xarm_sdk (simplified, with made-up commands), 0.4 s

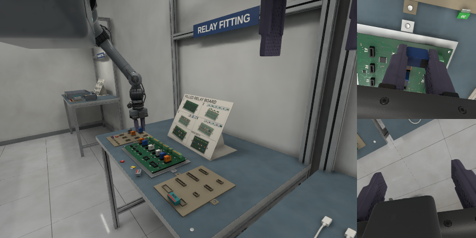R 329 -359 462, 0 0 -100, 0 -100 0, 94. L 243 545 89, 0 1 -100, 96 27 0, 28. Base. Camera 115 -525 443, 31 91 -28, 94 -34 -4
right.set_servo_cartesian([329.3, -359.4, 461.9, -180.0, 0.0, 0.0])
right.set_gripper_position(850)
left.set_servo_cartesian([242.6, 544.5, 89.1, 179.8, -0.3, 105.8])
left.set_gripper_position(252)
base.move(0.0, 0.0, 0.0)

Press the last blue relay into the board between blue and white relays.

right.set_servo_cartesian([329.3, -359.6, 462.0, -180.0, 0.0, 0.0])
left.set_servo_cartesian([258.3, 441.9, 77.6, 179.9, -0.1, 105.7])
left.set_gripper_position(0)
base.move(0.1, -0.1, 0.0)
